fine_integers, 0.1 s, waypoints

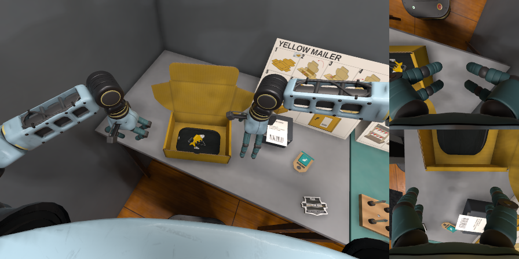R 432 -146 926, -1 1 -100, 100 0 -1, 112, tips 19 -71 129, 19 72 128, -19 72 128, -19 -71 128. L 395 250 936, 0 0 -100, 3 100 0, 36, tips 19 26 110, 19 -26 110, -19 -26 111, -19 26 111. Base. Head 6 59. Camera 121 8 1468, 51 5 -86, 10 -99 0
43213,-14576,92649,-22085,-22140,15,11170,1863,-7084,12861,1857,7151,12810,-1857,7164,12819,-1857,-7128,12817,39493,24963,93612,-446,-31408,-36,3564,1862,2600,11026,1857,-2584,11049,-1857,-2631,11060,-1857,2629,11087,0,0,0,1001,10305

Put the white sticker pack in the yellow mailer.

40850,-22149,92402,-22271,-21943,122,11170,1862,-7119,12819,1857,7120,12824,-1857,7129,12836,-1857,-7102,12828,39493,24957,93616,-618,-31428,9,3596,1863,2755,11043,1857,-2613,11060,-1857,-2654,11121,-1857,2701,11040,-30,-25,-3,1029,10294
